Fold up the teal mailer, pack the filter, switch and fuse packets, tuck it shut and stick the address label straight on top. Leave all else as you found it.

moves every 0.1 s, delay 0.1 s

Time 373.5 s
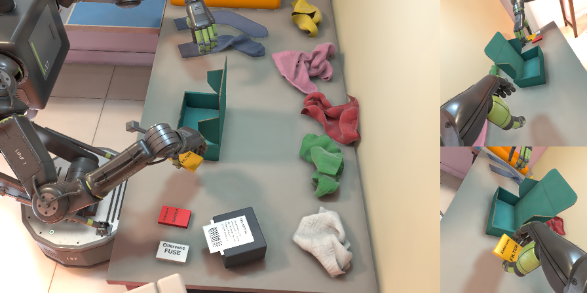C553 R473746424500600500551500586047t516514624i521576625m504575625r487574621l472572610e399727375 L480735528506599484464517592060t515491625i521415625m504415626r487416622l473413610e414728591

R491498510500519500500
R491498510500519500500
R491498511500519500500
R491498510500519500500
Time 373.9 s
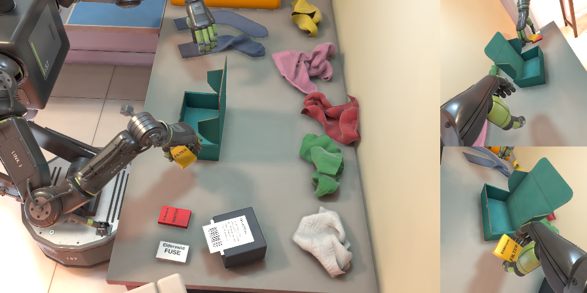C553 R469746429500600500575500566047t515514624i521576625m504575625r487574622l472572610e395729374 L480735528506599484464517592060t515491625i521415625m504415626r487416622l473413610e414728591

R491498510500519500500
R491498511500519500500
R491498512500519500500
R492499513500519500500
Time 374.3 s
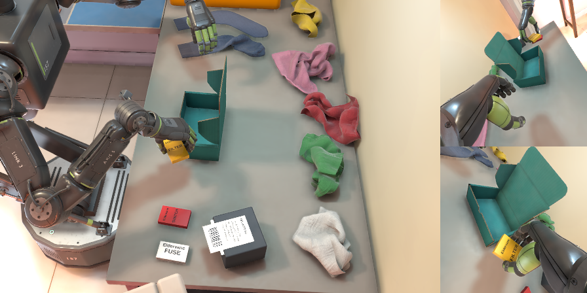C553 R466745433500600500589500545047t515514624i521576625m504575625r487574622l472572610e395730375 L480735528506599484464517592060t515491625i521415625m504415626r487416622l473413610e414728591

R494498516500519500500
R495498519500519500500
R500499528500517500500
R505499537500515500500
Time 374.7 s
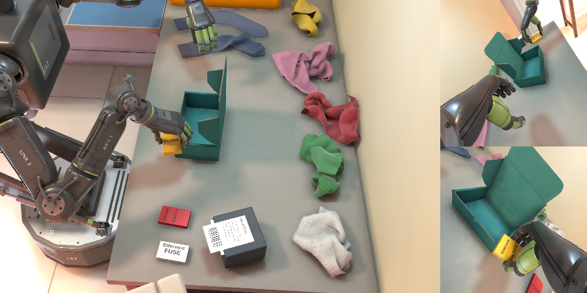C553 R463745441500600500599500515047t515514624i521576625m504575625r487574622l472572610e402735385 L480735528506599484464517592060t515491625i521415625m504415626r487416622l473413610e414728591

R510499545500512500500
R514500548500509500500
R522504544500506500500
R529509537500504500500
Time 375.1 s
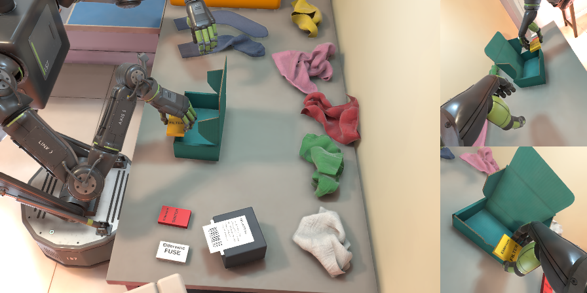C553 R467745458500600500600500500047t515514624i521576625m504575625r487574622l472572610e413737400 L480735528506599484464517592060t515491625i521415625m504415626r487416622l473413610e414728591

R530519525500502499500
R527528514
R518536505t499512498m501495498
R508539500
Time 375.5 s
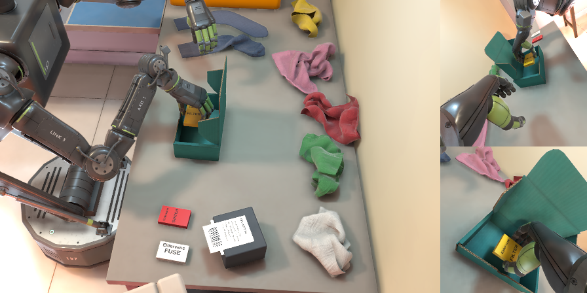C553 R480753470500600499600500496047t515514624i521576625m504575625r487574622l472572610e418737412 L480735529506598484464517592060t515491625i521415625m504415626r487416622l473413610e414728591

R501535498
R499526498
R499513498e497503497
R499504498
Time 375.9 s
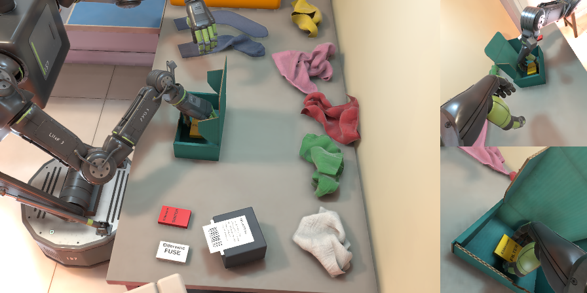C553 R482769470500600499600500496047t515513624i521575625m504574625r487574622l472572610e414742411 L480735528506598484464517592060t515491625i521415625m504415626r487416622l473413610e414728591

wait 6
Rt500506500i500497500m500498500r500499500
Rt500499500i500499500m500499500r500499500
Rt500498500i500502500m500502500r500502500l500502500
Rt500496500i500505500m500504500r500505500l500505500
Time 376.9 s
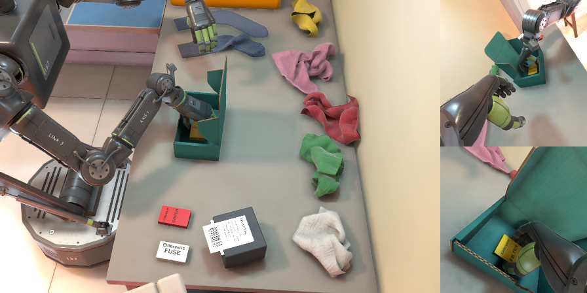C553 R482769470500600500600500496049t515511624i521575625m504575625r487574622l472572610e414742411 L480735528506598484464517592060t515491625i521415625m504415626r487416622l473413610e414728591

Rt500491500i500513500m500513500r500514500l500515500
Rt500489500i500514500m500515500r500515500l500520498
Rt500493500r500512500
Rt500498500
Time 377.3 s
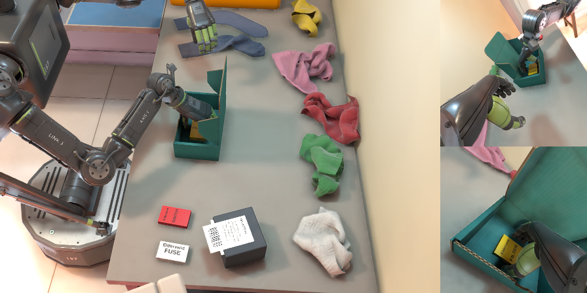C553 R482769470500600500600500496074t515501624i521590625m504590625r487590622l472593608e414742411 L480735528506598484464517592060t515491625i521415625m504415626r487416622l473413610e414728591

R499499499
hold
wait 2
R499487499
R497466499
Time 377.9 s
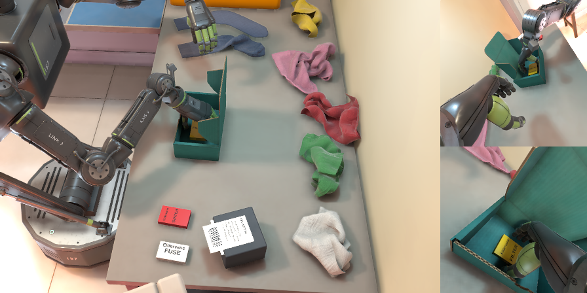C553 R482769470500600499600500496075t515501624i521591625m504591625r487592622l472594608e414742411 L480735528506598484464517592060t515491625i521415625m504415626r487416622l473413610e414728591

R492452498
R484451495
R475461486
R466475475e494496477
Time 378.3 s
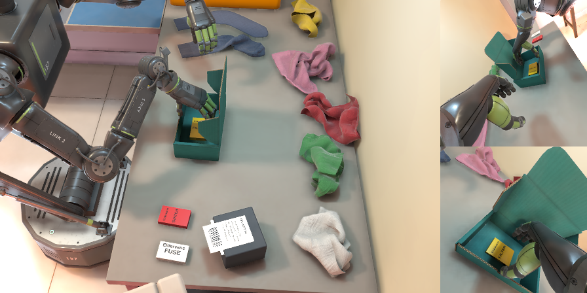C553 R476749467501600500600499496075t515501624i521591625m504591625r487592622l472594608e418737409 L480735529506598484464517592060t515491625i521415625m504415626r487416622l473413610e414728591

R466486464
R474494455
R482498449500498501500
R485500447500494501500
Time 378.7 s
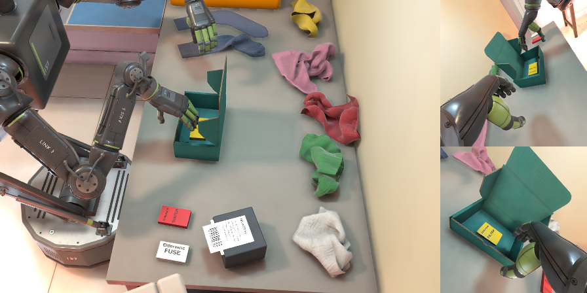C553 R465745453501600500600499496075t515501624i521591625m504591625r487592622l472594608e412737398 L480735528506598484464517592060t515491625i521415625m504415626r487416622l473413610e414728591

R489500452500490501500
R494500461500485500500
R498500469500482500500
R500500474500481500500
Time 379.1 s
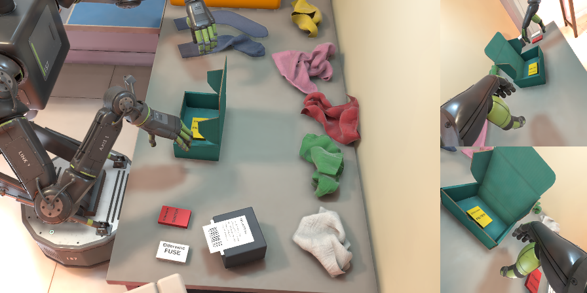C553 R462745434501600500599499514075t515501624i521591625m504591625r487592622l472594608e397734380 L480735528506598484464517592060t515491625i521415625m504415626r487416622l473413610e414728591

R501500477500481500500
R501501477500481500500
R500501477500481500500
R500500478500481500500
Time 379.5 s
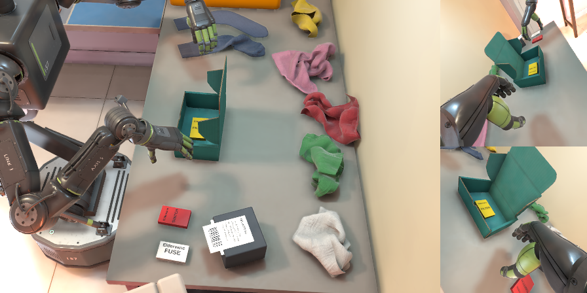C553 R462746422500600500590500544075t515501624i521591625m504591625r487592622l472594608e386728368 L480735528506599484464517592060t515491625i521415625m504415626r487416622l473413610e414728591

R501500478500480500500
R501501478500480500500
R501500477500481500500
R501500477499481500500
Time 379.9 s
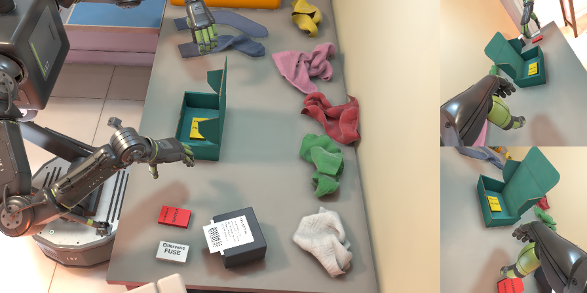C553 R463746414500600501576499566075t515501624i521591625m504591625r487592622l472594608e384725366 L480735528506599484464517592060t515491625i521415625m504415626r487416622l473413610e414728591

R501500477499481500500
R501500478500481500500
R501500478500480500500
R501500478500480500500
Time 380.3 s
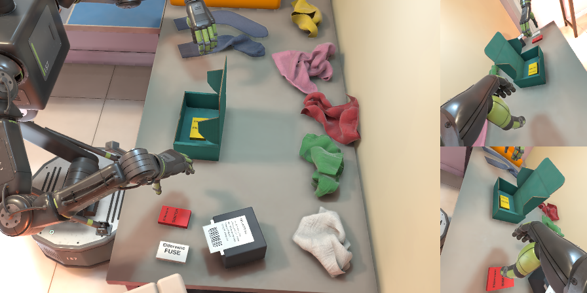C553 R464747404500600500554500584075t515501624i521591625m504591625r487592622l472594608e384723365 L480735528506599484464517592060t515491625i521415625m504415626r487416622l473413610e414728591

R501501478500481500500
R501501477500481500500
R501511480499483500500
R501527486499487500500
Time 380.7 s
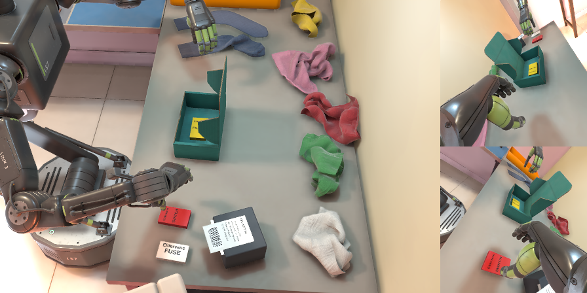C553 R465749393500600501526499597075t515501624i521591625m504591625r487592622l472594608e391721367 L480735528506599484464517592060t515491625i521415625m504415626r487416622l473413610e414728591

R500529492500492500500
R499515497
hold
hold
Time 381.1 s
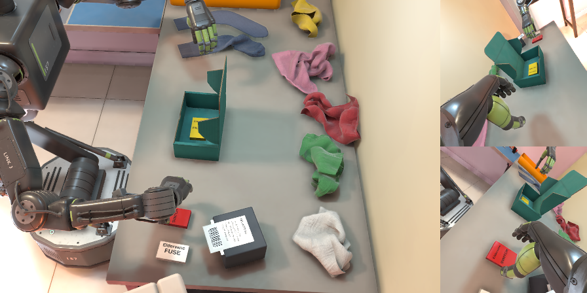C553 R465757391500600501519499598075t515501624i521591625m504591625r487592622l472594608e391723368 L480735528506599484464517592060t515491625i521415625m504415626r487416622l473413610e414728591

hold
R500499500
R500501500
R500513500
R499526501
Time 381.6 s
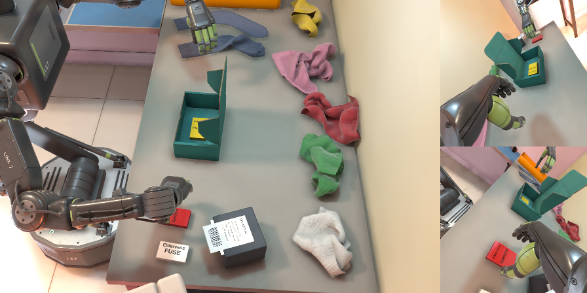C553 R465757391500600501519499598075t515501624i521591625m504591625r487592622l472594608e392723368 L480735528506599484464517592060t515491625i521415625m504415626r487416622l473413610e414728591

R499530501
R499525500
R500514500
hold
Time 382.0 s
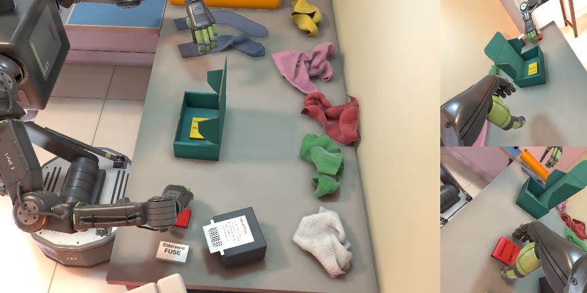C553 R465769391500600501519499598075t515501624i521591625m504591625r487592622l472594608e391727370 L480735528506599484464517592060t515491625i521415625m504415626r487416622l473413610e414728591

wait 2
Rm499501501
hold
R500498502
R500499502
hold
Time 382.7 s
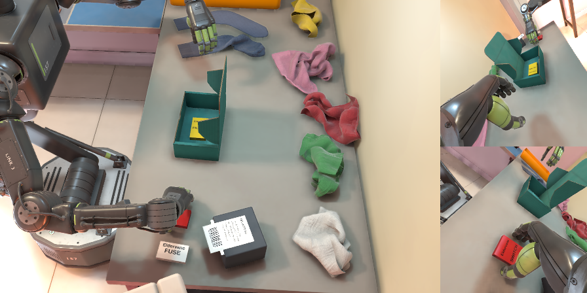C553 R465770391500600501519499598075t515501624i521591625m504592626r487592622l472594608e391727370 L480735528506599484464517592060t515491625i521415625m504415626r487416622l473413610e414728591

hold
Rt500506500i500495500m500495500r500496500l500496502
hold
Rt500506500i500495500r500496500
Rt500505500i500495500m500495500r500496500l500494500
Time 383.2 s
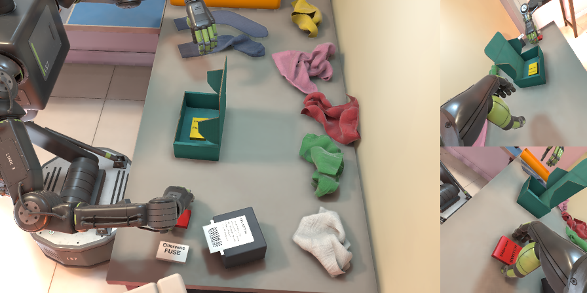C553 R465770391500600501519499598068t515506624i521588625m504589626r487589622l472591609e391728371 L480735528506599484464517592060t515491625i521415625m504415626r487416622l473413610e414728591

Rt500505500i500495500m500495500r500496500
Rt500505500i500495500m500495500r500496500l500495500
Rt500504500i500495500m500495500r500495500l500495500
Rt500504500i500495500m500495500r500495500l500494500
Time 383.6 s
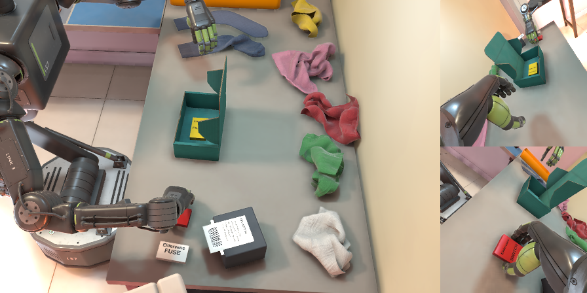C553 R465770391500600501519499598057t515511624i521582625m504585626r487584622l472584609e391728371 L480735528506599484464517592060t515491625i521415625m504415626r487416622l473413610e414728591

Rt500504500i500495500m500495500r500495500l500495500
Rt500499500i500499500m500494500r500495500l500494500
Rr500495500l500494500
Ri500501500m500494500r500494500l500495500
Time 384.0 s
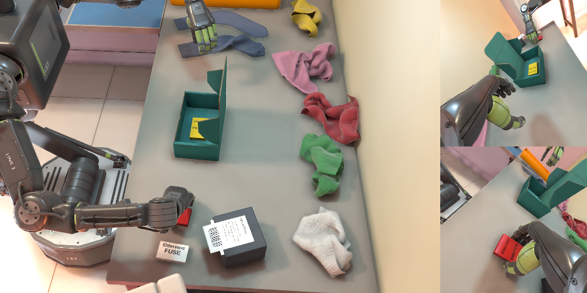C553 R465770391500600501519499598051t515513624i521578626m504580626r487578622l472577609e391728371 L480735528506599484464517592060t515491625i521415625m504415626r487416622l473413610e414728591

Rm500494500r500494500l500495500
Rm500494500r500500499l500495500
Rm500494500l500495500
Rt500504500i500499500m500499499r500499500l500503500
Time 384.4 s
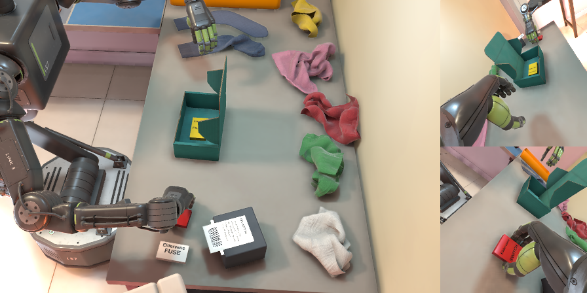C553 R465770391500600501519499598051t515511624i521579626m504575626r487574622l472569609e391728371 L480735528506599484464517592060t515491625i521415625m504415626r487416622l473413610e414728591

Rt500509500i500496500m500498499r500499500
Rt500513499i500494499m500497498
Rt500513499m501495499r500498500
Rt500513498i500494499m501493498l500499500
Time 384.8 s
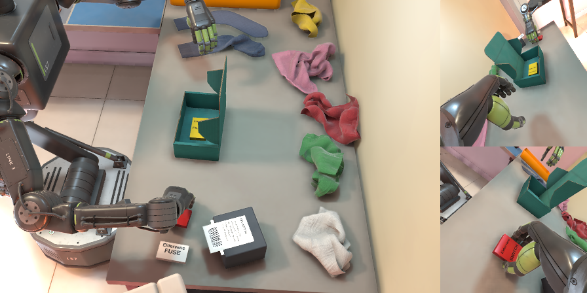C553 R465770391500600500519500598047t516514624i521576625m504575625r487574622l472572609e391728370 L480735528506599484464517592060t515491625i521415625m504415626r487416622l473413610e414728591

Rm500493499
Rr501497499
hold
R499487500
R499466500
R499451502500502499500
R498449507499505499500
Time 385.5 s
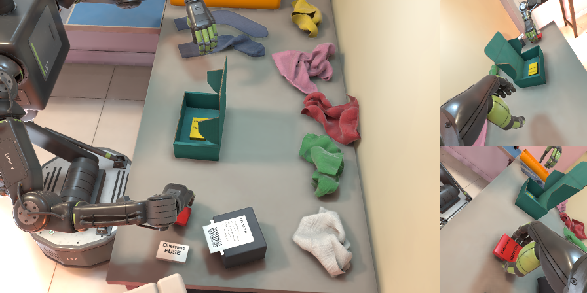C553 R465764391500600501519499598047t516513624i521576625m503574626r488573621l472572609e391726370 L480735528506599484464517592060t515491625i521415625m504415626r487416622l473413610e414728591

R497460513500509500500
R497476519500514500500
R497489524500518500500e488499494
R497495525500519500500
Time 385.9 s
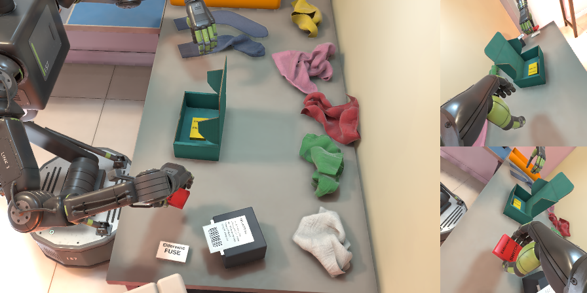C553 R465747398501600500535500594047t516513624i521576625m503574626r488573621l472572609e388722366 L480735528506599484464517592060t515491625i521415625m504415626r487416622l473413610e414728591

R496498525500519500500
R496498525501519500500
R497498525501519500500
R497498524500519500500t498513499r500499500
